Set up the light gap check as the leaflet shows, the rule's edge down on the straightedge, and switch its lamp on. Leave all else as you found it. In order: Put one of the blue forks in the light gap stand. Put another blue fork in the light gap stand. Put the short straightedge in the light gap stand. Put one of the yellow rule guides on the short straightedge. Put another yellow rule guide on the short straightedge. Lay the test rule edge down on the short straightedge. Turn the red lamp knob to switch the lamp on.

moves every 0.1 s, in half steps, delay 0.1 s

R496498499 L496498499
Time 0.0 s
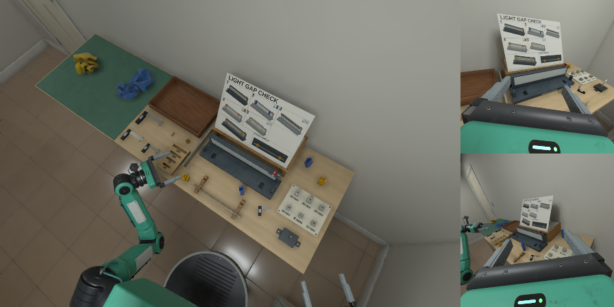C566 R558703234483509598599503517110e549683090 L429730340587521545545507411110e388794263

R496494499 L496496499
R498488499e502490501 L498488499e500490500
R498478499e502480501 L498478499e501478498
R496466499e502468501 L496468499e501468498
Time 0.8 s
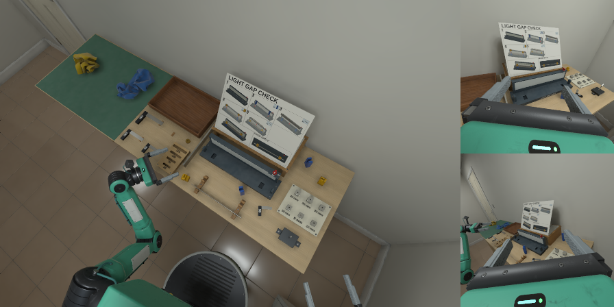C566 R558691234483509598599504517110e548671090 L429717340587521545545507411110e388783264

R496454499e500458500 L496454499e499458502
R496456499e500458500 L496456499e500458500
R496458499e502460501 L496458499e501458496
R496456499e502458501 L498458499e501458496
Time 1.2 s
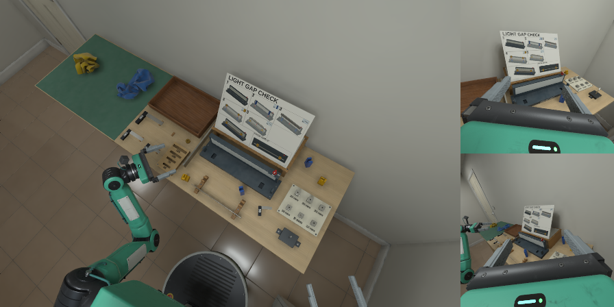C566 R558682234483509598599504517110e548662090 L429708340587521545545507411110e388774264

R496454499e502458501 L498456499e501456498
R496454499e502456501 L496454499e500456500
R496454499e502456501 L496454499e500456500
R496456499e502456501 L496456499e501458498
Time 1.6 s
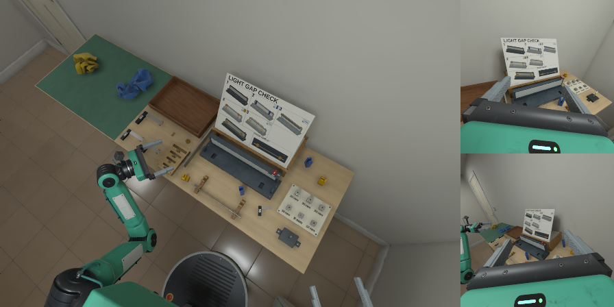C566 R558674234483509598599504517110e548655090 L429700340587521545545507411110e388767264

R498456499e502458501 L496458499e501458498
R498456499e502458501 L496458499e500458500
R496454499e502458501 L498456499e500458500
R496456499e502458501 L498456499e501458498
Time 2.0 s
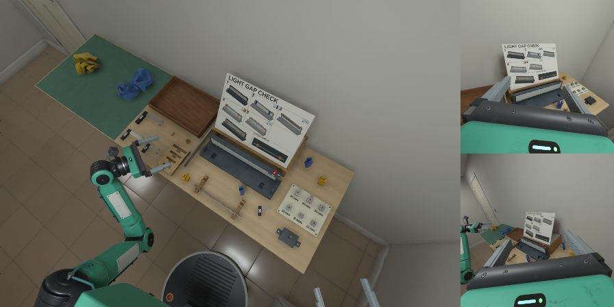C566 R558664234483509598599504517110e548644090 L429690340587521545545507411110e388755264

R496454499e502456501 L496454499e500456500
R496454499e502458501 L496456499e500456500
R496454499e502458501 L496456499e500456500
R496456499e502458501 L496456499e500458500
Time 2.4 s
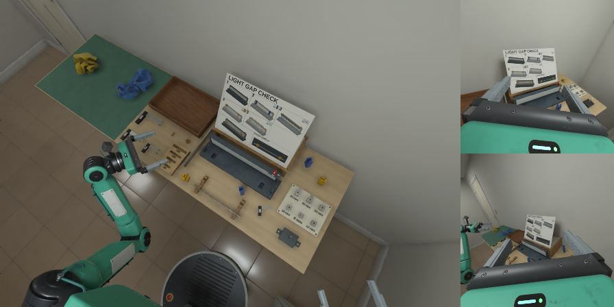C566 R558656234483509598599504517110e548637090 L429682340587521545545507411110e388748264

R496460499e502460501 L496460499e500460496
R496468499e504466501 L496470499e501462487
R496478499e504476501 L496480499e500474489
hold
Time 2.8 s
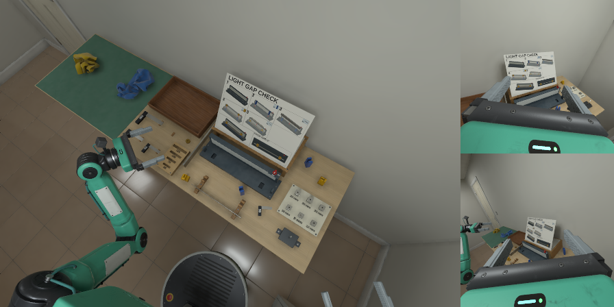C566 R558648234483509598599504517110e548629090 L429675340587521545545507411110e388740263

L498496499
hold
hold
hold
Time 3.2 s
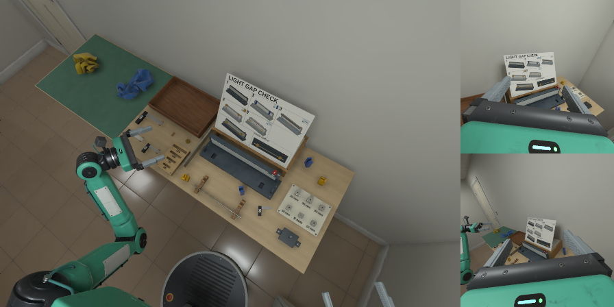C566 R558648234483509598599504517110e549627090 L429674340587522545545507411110e388739263

R497496497
hold
B501499500
B502499500
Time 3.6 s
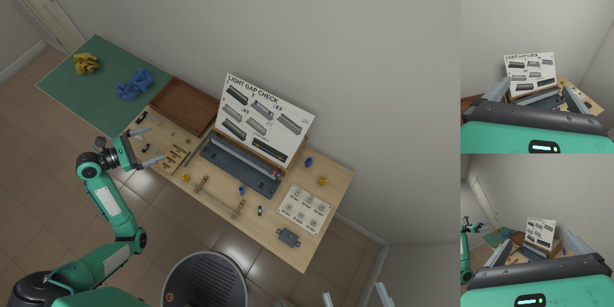C566 R558648234483509598599504517110e549627090 L429674340587521545545507411110e388739263

B503498500
B504498500
B505497500
B506496500
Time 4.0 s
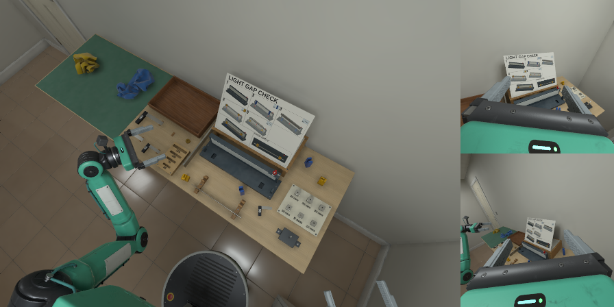C566 R560648235483509598599504517110e550627091 L430674341587521545545507411110e389738264

B507496500
B507496500
B507496500
B508495500
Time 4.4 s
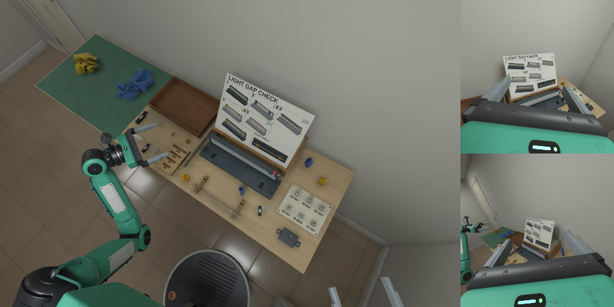C566 R563648237483509598599504517110e552627093 L433674343587522545545507411110e391738265

B509495500
B509494500
B509494500
B509494500
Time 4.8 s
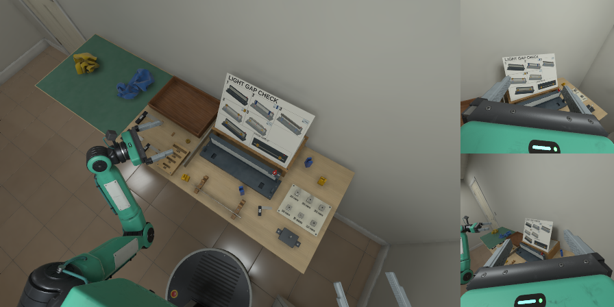C566 R566648239483509598599504517110e556627095 L436674345587521545545507411110e395738268

B509495500
B510494500
B510494500
B509494500
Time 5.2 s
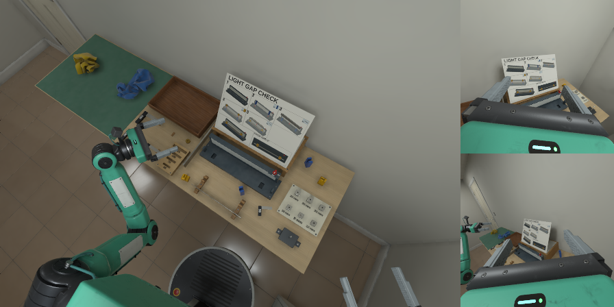C566 R570648242483509598599504517110e559627098 L440674348587521545545507411110e399738270

B509495500
B509495500
B508495500
B507495500
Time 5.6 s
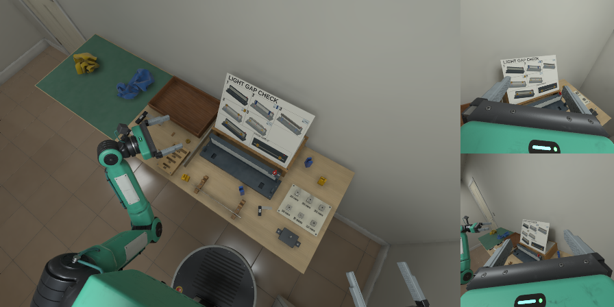C566 R574648244483509598599504517110e563627100 L444674350587521545545507411110e402738273

B507496500
B507496500
B506496500
B505497500
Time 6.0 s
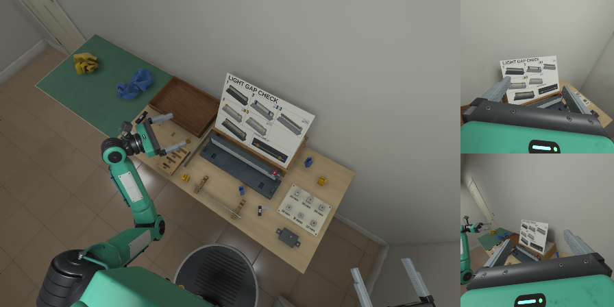C566 R577648246483509598599504517110e567627103 L447674353587521545545507411110e406738275

B504498500
B504498500
hold
B502499500
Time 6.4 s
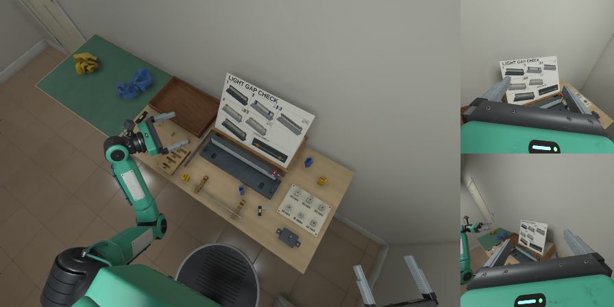C566 R578648247483509598599504517110e568627104 L448674354587521545545507411110e407738276

hold
hold
hold
hold
hold
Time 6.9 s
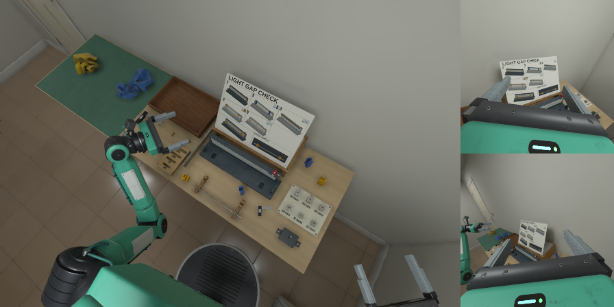C566 R578648248483509598599504517110e568627104 L449674354587521545545507411110e408738276

hold
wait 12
L508496495498502506497
L523494492496502511492
L538492485493504519500
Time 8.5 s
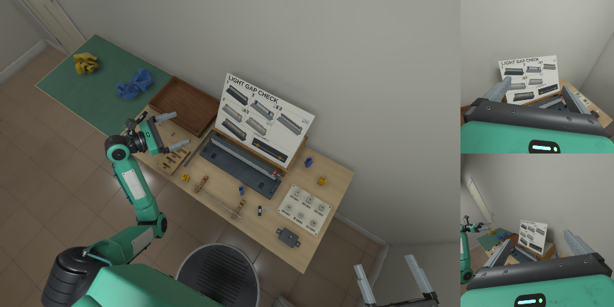C566 R578648248483509598599504517110e568627104 L450674353586524544544508410102e407738277

L550494481489506524492
L561504476490506531500
L565524476493504536491
L566550474499502536500
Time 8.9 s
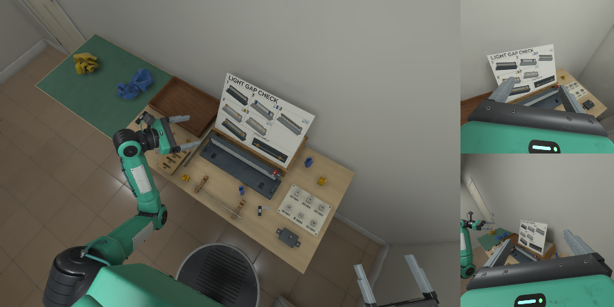C566 R578648248483509598599504517110e568627104 L462674350581543539539510409085e408734286

L559574474503500536492
L551590474507500531500
L545598477508498529493
L541600477508498524500e479526449
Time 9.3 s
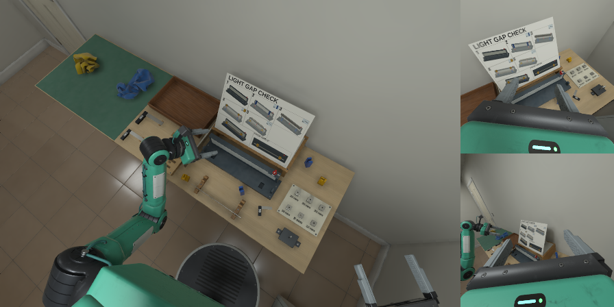C566 R578648248483509598599504517110e568627104 L476694344566562542535523409070e407736281

L536600478507498520494e476524446
L532602474504500512500e477526438
L527600470502500507494e479526432
L524602466497502503500e476522429
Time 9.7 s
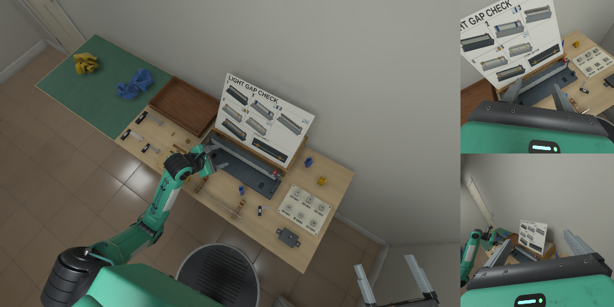C566 R578648248483509598599504517110e568627104 L483712340559567544533530410058e403740272

L522602466493504497496e475518426
L517602462489508489500e469516424
L512602457485508483496e467514425
L508600456482508480500e463508428
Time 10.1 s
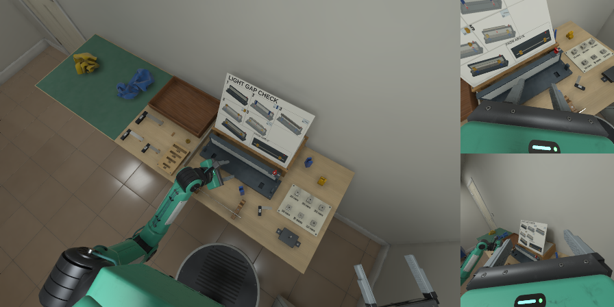C566 R578648248483509598599504517110e568627104 L488734332563568538530523408050e397744257

L506598455481510478497e464504437
L506590457482508480500e469502447
L505580464483506483500
L509564476488504487500
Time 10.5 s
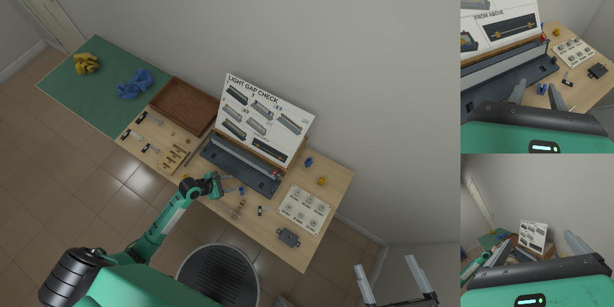C566 R578648248483509598599504517110e568627104 L490754323574562525527507404047e390746243

L509550487491504490500
L507526492
hold
hold
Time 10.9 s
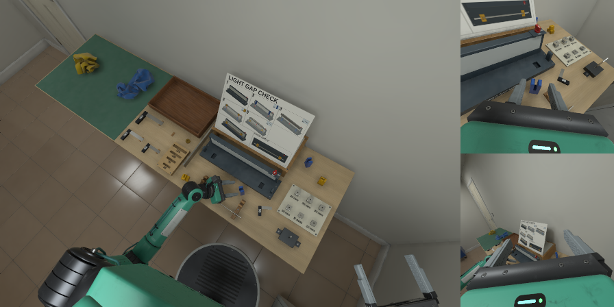C566 R578648248483509598599504517110e568627104 L492763320578559520525500403047e389746240

hold
hold
L496498499
hold
L494498498
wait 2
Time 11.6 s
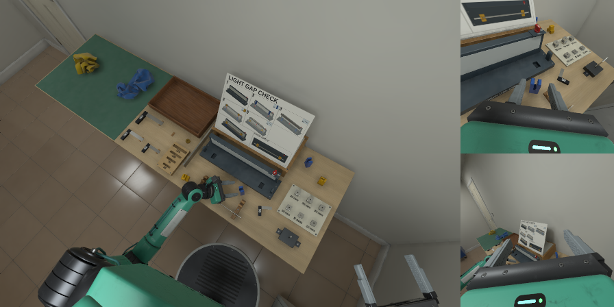C566 R578648248483509598599504517110e568627104 L491763320578559520525500403047e388746240

L498498499
L500500500
L507514503
L518528505
L526538506
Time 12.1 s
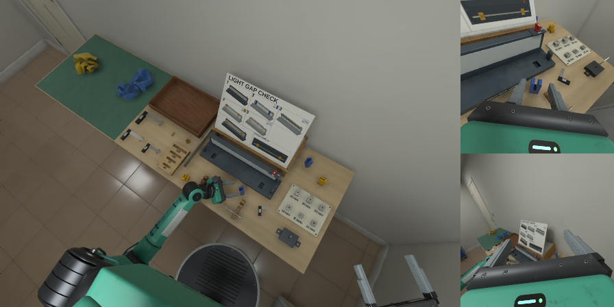C566 R578648248483509598599504517110e568627104 L493765320578559520525500403047e389746240

L528540506500498500500
L521536506
L516528504
L511522504
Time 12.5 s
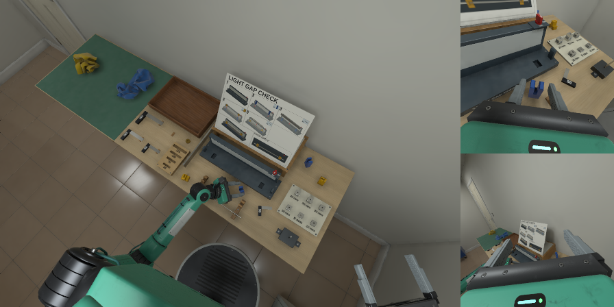C566 R578648248483509598599504517110e568627104 L499774322578559521526500403047e395746241

L507514503
L504506501
hold
hold
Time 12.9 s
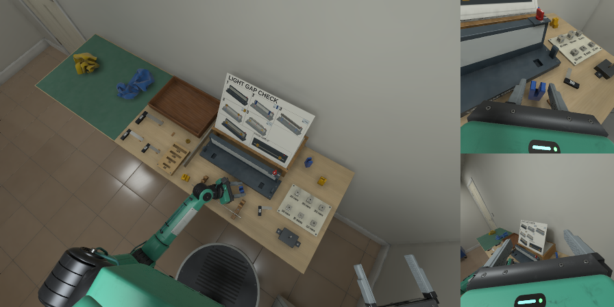C566 R578648248483509598599504517110e568627104 L500776322578559521526500403047e396746241

L496498499500500500460
L496498499500500500460
L498500499500500500465
L498500499e496498505
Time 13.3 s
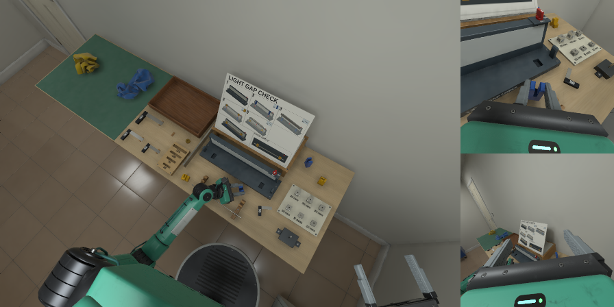C566 R578648248483509598599504517110e568627104 L500776322578559521526500403029e396746241

hold
hold
hold
R497508514498500499497 L496482499
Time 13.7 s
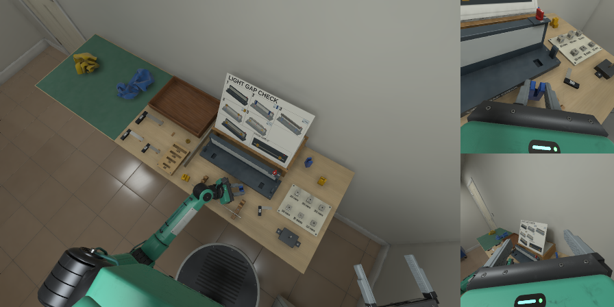C566 R578648248483509598599504517110e569627104 L500776322578559521526500403029e395746242

R499520532496500499492 L495464502500502500500
R498498499500500500500 L498498499500500500500
hold
hold
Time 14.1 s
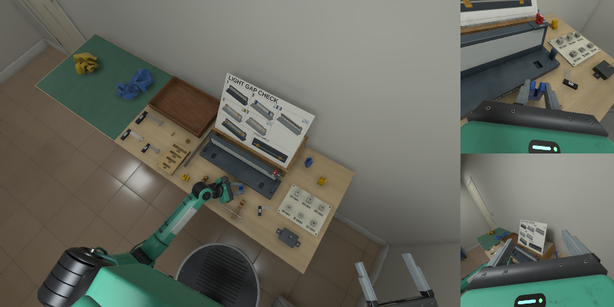C566 R579648249483509598599504516102e570627105 L500776322578559520526500403029e396746241

hold
hold
L498494499
L498476499
L498454499
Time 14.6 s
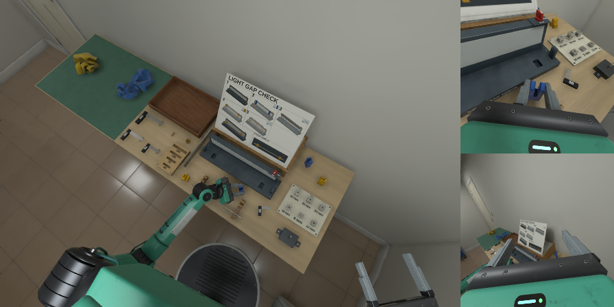C566 R579648248483509598599504516102e569627105 L500775322578559521526500403029e396746241

L496442499
L496444499
L498464499
hold
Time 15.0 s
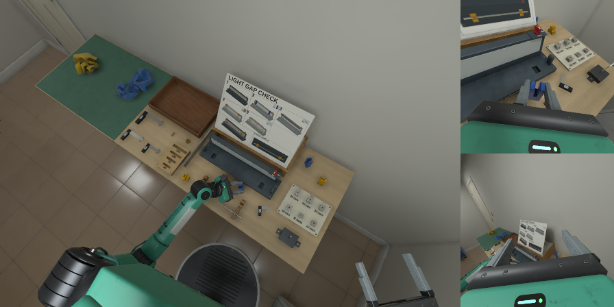C566 R579648248483509598599504517102e569627105 L500765322578559521526500403029e396746242

hold
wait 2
L497498497 B500501500
B504508500
B511520501
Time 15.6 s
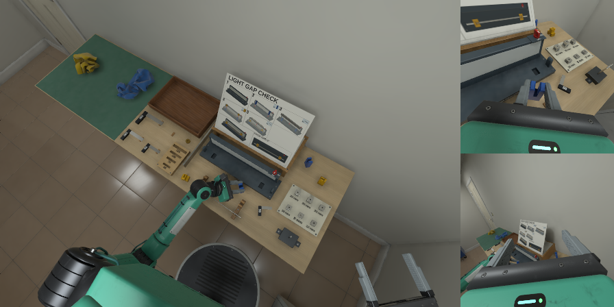C566 R579648248483509598599504516102e569627105 L500764322578559521526500403029e397746242

B519534501
B524544502
B526549502
B526548502
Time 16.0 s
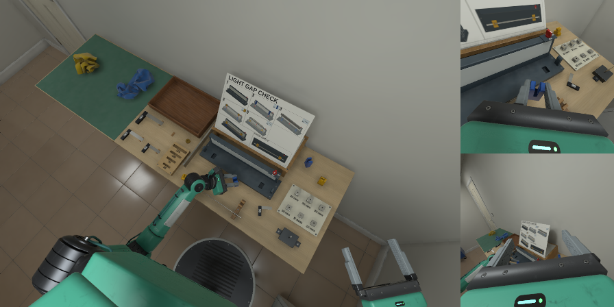C566 R568648262483509598598504517102e558627121 L489764336578559521526500404029e384746258

B522540501
B515528501
R508500486 B507513501
hold
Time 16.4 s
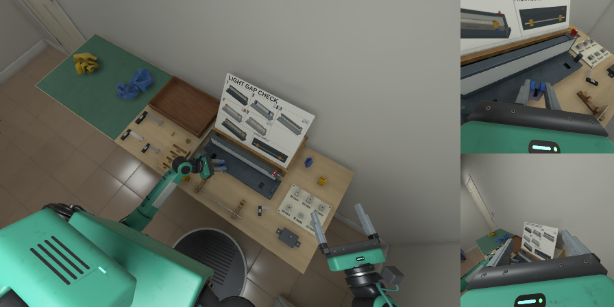C566 R556648278482510598598503517102e549627133 L477764351578559521526499404029e375746268

hold
hold
hold
hold
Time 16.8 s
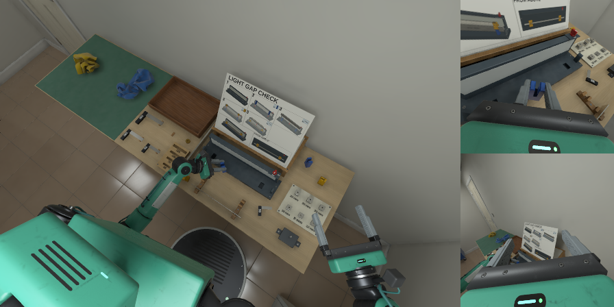C566 R558649276482509598598504517102e549627133 L479763349578559521527500404029e376746268

hold
hold
hold
hold
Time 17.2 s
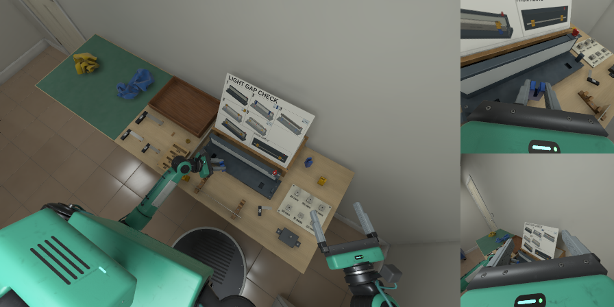C566 R557648277482509598598504517102e549627133 L478764350578559521527500404029e375746269

hold
R497510514496496499497 L493494506500506500500
R497522529490494498492 L489490511500514500500
R499538547482490497500 L487486517500522500500
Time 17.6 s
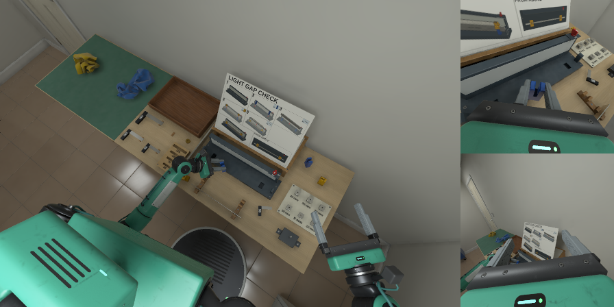C566 R557650278481511598598504519102e553626136 L477763350578559519524500403029e374746272

R500552560478486496485 L485484522500528500500
R503566570478486496500 L482484525500534500500
R507576571480486497488 L478488528500538500500
R507582565485490499500 L477494527501538498500
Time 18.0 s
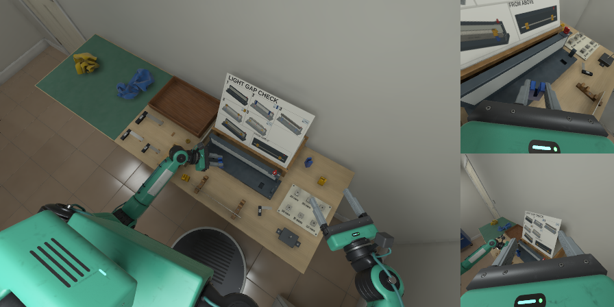C566 R558660290473524593596504526087e566621149 L475761355580560505506500400029e370744283

R507586559492494499493 L477498527501538498500
R508588552497496501500 L477500527500538500500
R511590549499498502494 L475502527500538500500
R511592549503500503500 L474508529500538500500
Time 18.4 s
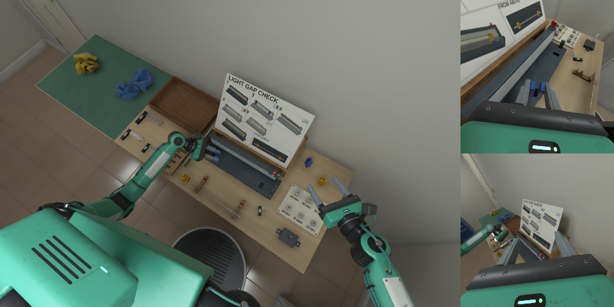C566 R561681304467530589594507532067e583634169 L470760362578559480475500403029e368738303

R509594549504502501494 L474514529500538500500
R510592547504502501500 L477518527500534500500
R512594546502504501494 L479522522500528500500
R514594546 L483522517500520500500
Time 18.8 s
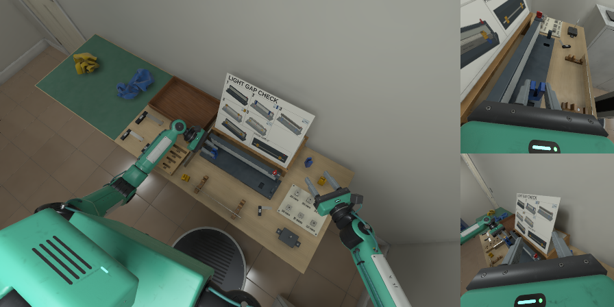C566 R564701315467528590595508532055e588652180 L466764368570559460451499413029e372732315

R517592545498504499495 L489520511500514500500
R521592547497506497500 L494512504500508500500
R523594547493506495496 L496504500
R526592551491508495500
